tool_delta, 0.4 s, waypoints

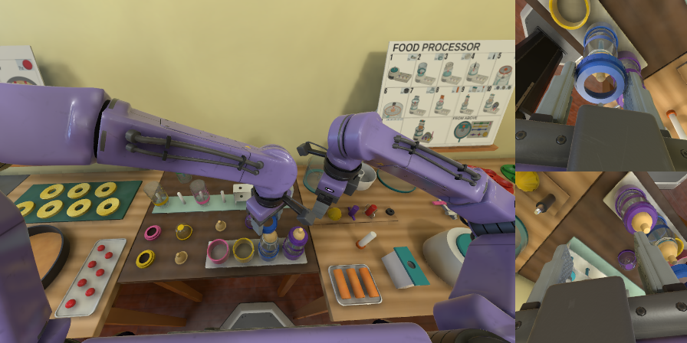R 172 389 249, 0 100 0, -53 0 -84, 70. L 24 428 212, -1 100 1, 76 0 65, 55. Base. Camera 641, 0 74 68, 100 0 0

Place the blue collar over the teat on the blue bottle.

R499500500 L484500513499499486495 B500500500
